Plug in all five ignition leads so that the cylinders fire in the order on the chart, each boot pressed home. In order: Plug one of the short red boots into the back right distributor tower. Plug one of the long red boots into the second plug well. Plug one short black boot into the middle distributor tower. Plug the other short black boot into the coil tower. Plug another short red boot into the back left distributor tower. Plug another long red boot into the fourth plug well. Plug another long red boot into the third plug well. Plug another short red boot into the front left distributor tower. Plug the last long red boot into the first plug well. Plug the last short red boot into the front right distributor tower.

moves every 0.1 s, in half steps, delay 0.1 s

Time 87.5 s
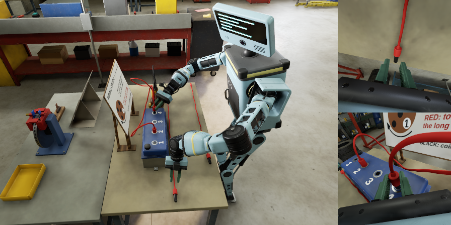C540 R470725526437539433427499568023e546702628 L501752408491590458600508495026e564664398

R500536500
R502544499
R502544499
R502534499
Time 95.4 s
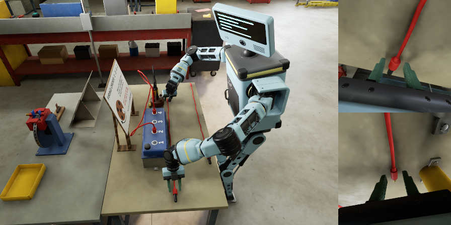C540 R493770608485590540403493479038e544682639 L501770403506591458599500514044e556675405

L499506498
hold
hold
R500500500501500502463 L500500500500500500460
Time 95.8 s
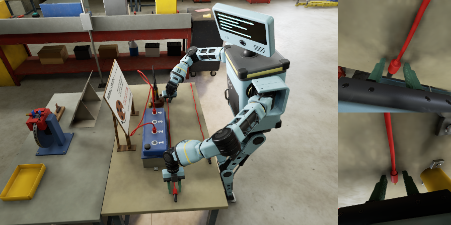C540 R493771608485591540403493479038e544683638 L501771403506591458599500514044e556675405

L500500500500500500460
L500500500500500500460
L500500500500500500472
hold
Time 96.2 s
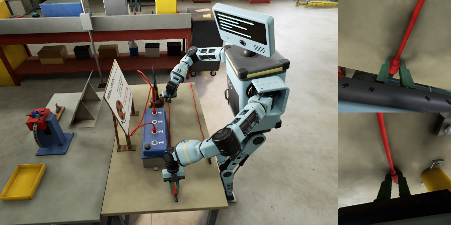C540 R493771608484590540403493479016e544683638 L501771403506591458599500514023e556675405

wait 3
R501498502 L500498500
R502490501496502499500 L502490501502500501500
R504480501492504500500 L505480503507498504500
R509464502486508504500 L508464506512494505500
R514450505483510505500e524466541 L511452511517490508500
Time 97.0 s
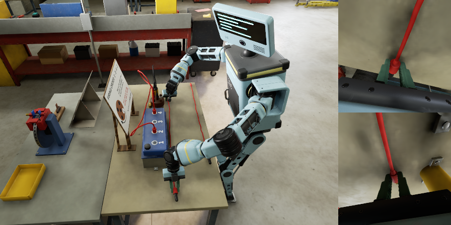C540 R493769608485591537402492480016e546682640 L501769403505592460599501514023e558674403

R514438507476514504500 L513440517522488511500e541464462
R517434508472518503500 L516436521523488510500
R517432510471518506500 L514434527526488512500
R520440511471518506500 L515440531528486513500
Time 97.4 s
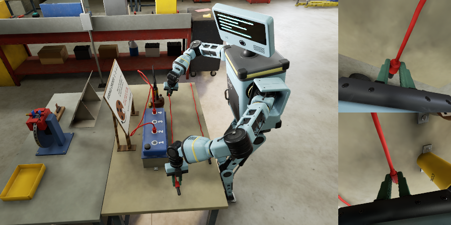C540 R496756610484596523401486492016e553674651 L504756407500597475597506522023e567667395

R518440512469518506500 L515440531528484513500
R518442512468520505500 L513440534528486513500
R516442512469520506500 L514442536528486513500
R516442512469518506500 L513442534528486513500
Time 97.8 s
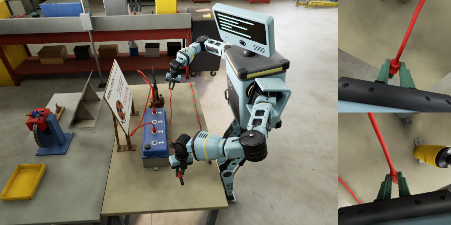C540 R500742612482598503402482510016e566669661 L507743414492600495594509534023e579663388

R516444512469518506500 L511442534528486513500
R511444511469518506500 L508442537528486513500
R503444510469518506500 L504446538528486513500
R494446508469518506500 L499448542528486513500
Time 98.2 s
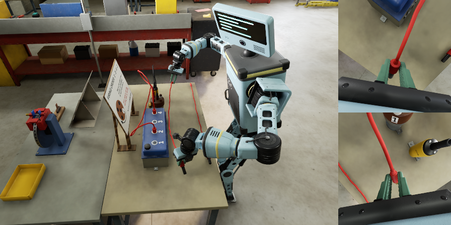C540 R503730615476596484406481528016e580666668 L510730421481597514588510546023e590662384

R483448507469520506500 L494448545528486513500
R477448506469520506500 L490448548528486513500
R473450507469518506500 L486450549529486515500
R471450506469518506500 L486452549529486515500
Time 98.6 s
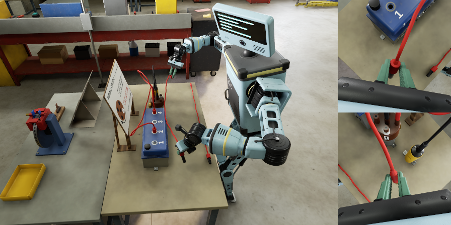C540 R500717617467587464413487547016e588664671 L509717433467589533581508558023e597662382

R472450505469518508500 L486452549528486513500
R474452503471518508500 L485452552526486514500
R479460491472518505500 L483458559524488512500
R483466476477516506500 L483466567522488511500e486490502
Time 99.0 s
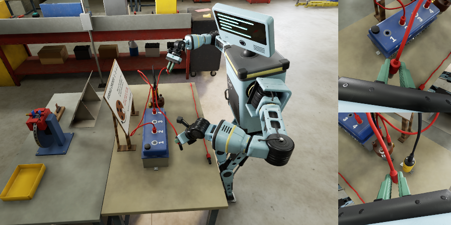C540 R495707618459577451420494559016e590664671 L506708442456578545574504567023e598662382

R490476455483512507500 L480476578515490510500
R497484436489508505500 L478484587510492508500
R506492422493506504500 L477494598507492504500
R509500412493506504500e475496492 L474498602505492505500
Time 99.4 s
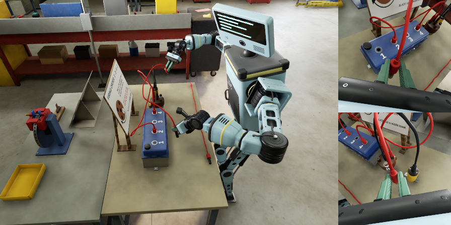C540 R493702609451568446426500567016e590664671 L501702459447569550569500572023e590660384

R507504411493504506500 L471502599504492507500
R502506415492504508500 L467506594506494509500
R492522424490502509500 L459514584509494512500
R479530431485500514500 L449520572512494515500
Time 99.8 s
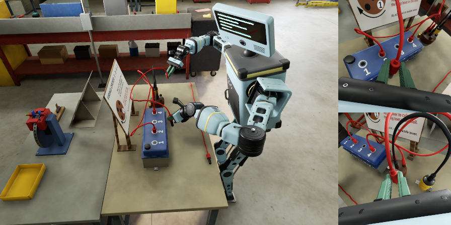C540 R494702590446563445429500570016e583664670 L495702481442564550565500576023e572659392

R468540442482498517500 L439528558517494518500
R460548453481496520500 L432534547518496522500e458562536
R460554459484496517500 L432536541515498519500
R463552464489496513500 L437536536510498514500
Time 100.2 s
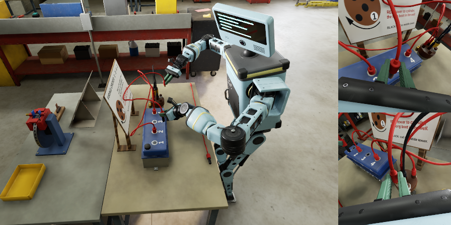C540 R487711576440549437428501569016e574670666 L482708495433550554562499578023e560669401

R472544472494498508500 L446532531506496509500
R480538479497500505500 L457526526
R486526485 L472518518
R492516492 L482512511499500502500e492522517
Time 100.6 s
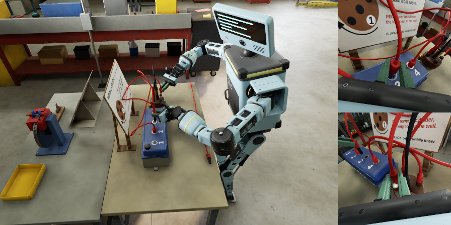C540 R481721570438541433427500568016e567679661 L470715502429543556561499579023e553679409

R495508497
L498502499500500500500
hold
hold
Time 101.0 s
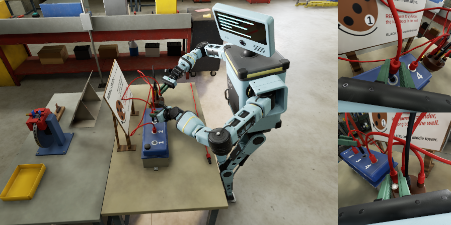C540 R480723568438541433427500568016e566681659 L468716504429542556562500579023e552681412

R501502498 L501502502
R503506495 L504504505
R504512493 L508508506
R506514492 L508510508
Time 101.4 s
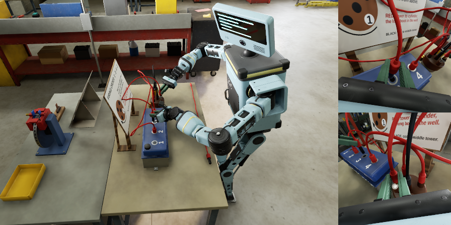C540 R480723568438541433427500568016e566682659 L469717504429543556561500579023e552682412

R506514492 L506512507
R505516495 L503512503e505520503
R501516498 L502512501e507522502
R500514500 L500512500e505520503
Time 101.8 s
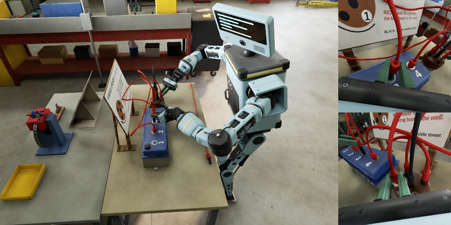C540 R481727566437541433427500568016e567686658 L470719506429542556562500579023e552685412

R500510500 L500510500
R500510500 L500508500
R500508500
hold
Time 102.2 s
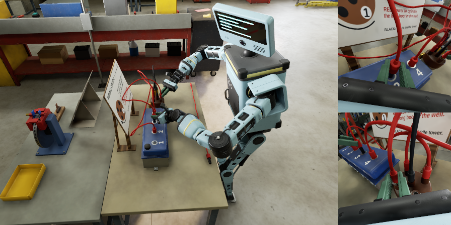C540 R481728566437540433427500568016e567687658 L470721506429542556561500579023e553688413

hold
R500510500 L500506500
R500512500 L500512500
R500516500 L500518500e507524504
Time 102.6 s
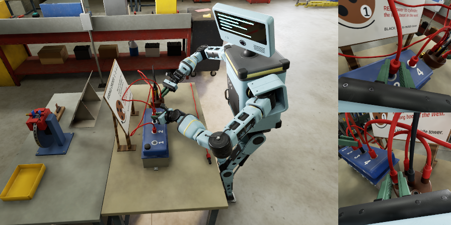C540 R481729566437540433427500568016e567687658 L470723506429542556561500579023e553689413

R500516500 L500520500e510528506
R500522500 L500526500e508528506
R500526500 L500532500e508526506
R500528500 L500532500e508526506
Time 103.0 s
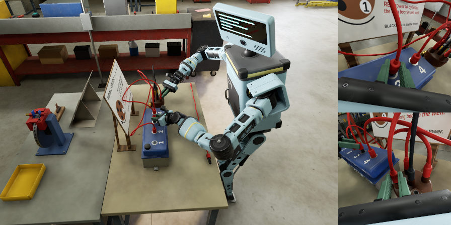C540 R481730566437539433427499568016e567689657 L470726506428541556561500579023e555694414

R500526500 L500538500e506526507
L500538500e506524507
L498530501e504518507
hold
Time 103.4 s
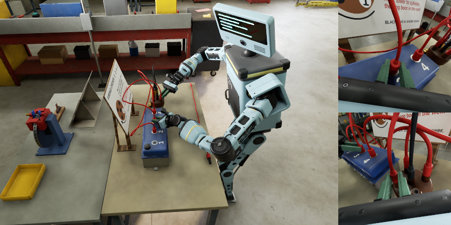C540 R481731566437538433427499568016e567690657 L470730505428541556561500579023e557699415

R500522500
R500516500 L500512500
R500510500 L500504500
R500504500 L500500500
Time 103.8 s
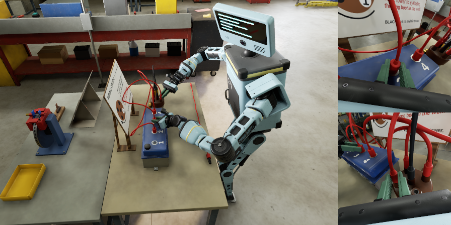C540 R481731566437539433427499568016e567690657 L470730505428541556561500579023e557700415

R500502500 L500496500
R500500500
hold
L500496500
